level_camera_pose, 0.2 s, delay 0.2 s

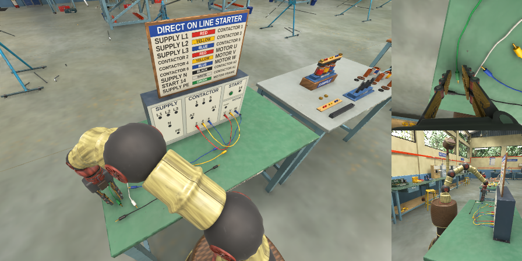R -370 770 307, 13 98 -11, 65 0 76, 30. Base. Head -25 46. Camera 802, 0 72 69, 100 -1 0
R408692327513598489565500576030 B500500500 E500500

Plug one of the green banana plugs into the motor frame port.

R408695327512599489565500576021
